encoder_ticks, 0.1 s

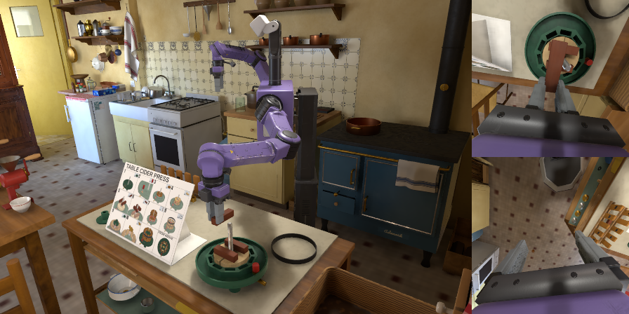R joints 152 54 64 115 -5 -125 100, 371 -206 487, 0 0 -100, 0 100 0, 94. L joints 123 115 74 71 -65 -123 58, 216 768 226, 0 0 -100, -86 52 0, 23. Torso joints 808. Base. Camera -3 1705 794, 14 -93 -35, -99 -14 -4
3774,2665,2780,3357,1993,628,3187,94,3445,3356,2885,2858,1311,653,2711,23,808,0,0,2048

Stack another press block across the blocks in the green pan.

3774,2665,2780,3356,1993,628,3187,94,3478,3374,2766,2839,1243,800,2627,0,808,0,0,2048
